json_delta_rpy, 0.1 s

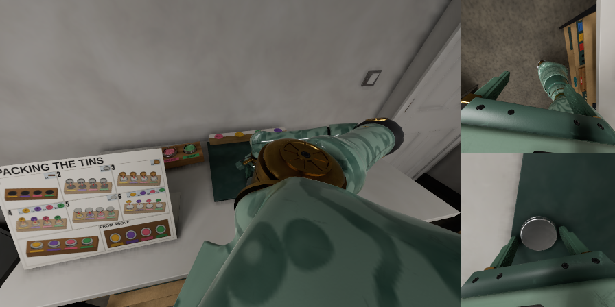R 134 -531 24, 0 0 -100, 86 -50 0, 83. L 360 310 330, 0 0 -100, 0 -100 0, 110. Base. Head -70 39. Camera 84 -80 538, 27 -73 -63, -94 -34 0

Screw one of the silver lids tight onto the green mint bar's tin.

{"right": {"position": {"x": 0.6, "y": 0.5, "z": -0.5}}}
